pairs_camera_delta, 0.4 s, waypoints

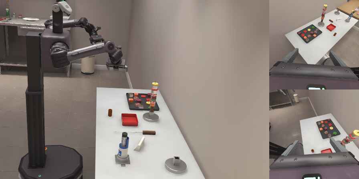R -112 -137 1881, 0 32 95, 99 12 -4, 110. L -281 -354 2399, 51 84 -17, -63 23 -74, 110. Base. Camera 950, 10 -93 -37

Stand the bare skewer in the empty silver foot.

R: position x=+1 y=+1 z=-2 rotation rx=+0.1 ry=+0.0 rz=+0.0 | L: position x=+1 y=+0 z=-2 | base forward=+9 left=-56 turn_left=+8.6
